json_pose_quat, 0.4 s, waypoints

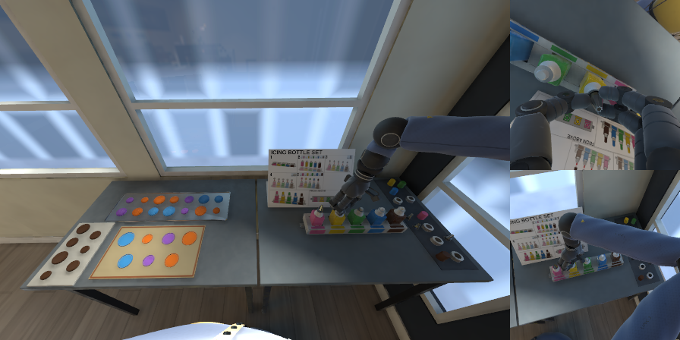R 640 -246 922, -8 9 -99, -63 76 13, 10, tips 0 -18 158, 15 15 160, -15 14 160. Base. Camera 138 11 1526, 73 17 -66, 23 -97 -1
{"arm": {"position": [0.640, -0.246, 0.922], "rotation": [0.024, 0.339, -0.939, -0.058], "gripper": 0.010, "thumb": [0.000, -0.018, 0.158], "index": [0.015, 0.015, 0.160], "middle": [-0.015, 0.014, 0.160]}, "base": [0.000, 0.000, 0.000]}

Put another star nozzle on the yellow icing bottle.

{"arm": {"position": [0.640, -0.245, 0.917], "rotation": [0.023, 0.339, -0.939, -0.058], "gripper": 0.007, "thumb": [0.000, -0.017, 0.158], "index": [0.015, 0.013, 0.159], "middle": [-0.015, 0.013, 0.160]}}
